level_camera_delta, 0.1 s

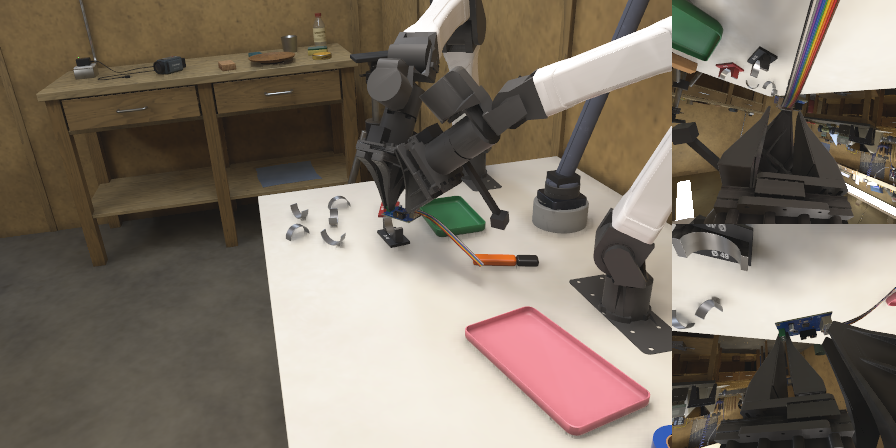R 63 406 929, -36 86 -38, 72 -1 -70, 6. L 108 396 894, -55 62 56, -70 2 -71, 35. Camera 517, -3 43 90, 100 8 0

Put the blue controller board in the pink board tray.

R500500500500500500494 L509479487500500501500
